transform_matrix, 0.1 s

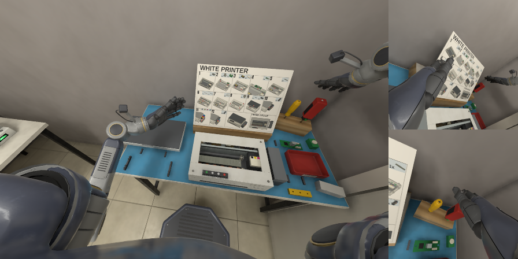R 594 -445 1071, -10 8 -99, 91 -39 -12, 29, tips 56 104 74, 26 144 97, 5 153 102, -17 145 98, -40 122 85. L 444 110 1045, -5 -100 -7, -100 5 1, 29, tips 55 -104 75, 27 -143 97, 5 -154 102, -17 -146 97, -39 -120 88. Base. Camera 107 10 1429, 59 9 -80, 15 -99 0
right matrix: 0.396 0.913 -0.100 0.594 0.918 -0.389 0.081 -0.445 0.035 -0.124 -0.992 1.071; gripper: 0.029; thumb: 0.056 0.104 0.074; index: 0.026 0.144 0.097; middle: 0.005 0.153 0.102; ring: -0.017 0.145 0.098; little: -0.040 0.122 0.085
left matrix: 0.002 -0.998 -0.055 0.444 -0.073 0.055 -0.996 0.110 0.997 0.006 -0.073 1.045; gripper: 0.029; thumb: 0.055 -0.104 0.075; index: 0.027 -0.143 0.097; middle: 0.005 -0.154 0.102; ring: -0.017 -0.146 0.097; little: -0.039 -0.120 0.088
base: 0.000 0.000 0.000

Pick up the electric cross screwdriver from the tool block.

right matrix: 0.296 0.955 -0.029 0.618 0.955 -0.295 0.025 -0.492 0.015 -0.035 -0.999 1.078; thumb: 0.055 0.104 0.075; ring: -0.017 0.144 0.098
left matrix: 0.002 -0.998 -0.055 0.444 -0.073 0.055 -0.996 0.109 0.997 0.006 -0.073 1.044; gripper: 0.030; index: 0.027 -0.144 0.096; middle: 0.005 -0.153 0.102; ring: -0.017 -0.147 0.096; little: -0.040 -0.123 0.085
